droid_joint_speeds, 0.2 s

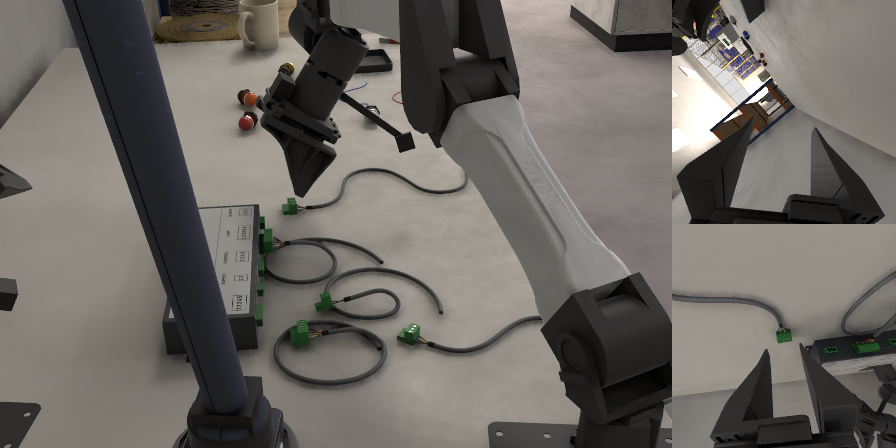R joints 30 60 34 76 58 -72, 485 12 891, -14 52 -84, -97 -26 0, 39. L joints -36 -82 169 23 51 28, 268 300 960, 96 -7 -27, -12 76 -63, 75. Camera -453 -134 1346, 87 9 -48, 9 -100 -3

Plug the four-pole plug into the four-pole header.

[0.00, 0.02, 0.02, 0.00, -0.01, -0.02, 0.48, 0.00, 0.00, 0.00, 0.00, 0.00, 0.00, 0.00]
